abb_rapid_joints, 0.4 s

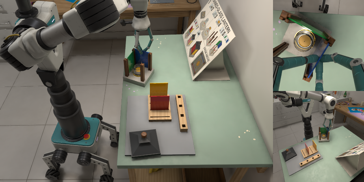R joints 124 9 -107 111 115 -69 24, 457 117 985, 0 2 -100, 34 94 2, 0, tips 0 -6 199, 4 4 199, -3 4 199. Torso joints 310. Base. Camera 580 -836 1705, -12 68 -72, 99 12 -4
MoveAbsJ [124.5,8.9,-106.8,111.5,115.1,-68.7,23.7], vmax, fine, tool0;
g_MoveTo 0.0;
Set_thumb [0.0,-6.2,198.7];
Set_index [4.3,3.9,198.9];
Set_middle [-3.5,3.9,198.9];
Set_torso [309.9];
Set_base [0.0,0.0,0.0];

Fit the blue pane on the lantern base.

MoveAbsJ [123.7,8.9,-107.5,112.0,113.9,-67.8,24.3], vmax, fine, tool0;
g_MoveTo 30.7;
Set_thumb [0.0,15.9,188.9];
Set_index [-21.4,-13.0,184.5];
Set_middle [20.7,-12.5,185.0];
Set_base [-0.1,0.0,0.0];
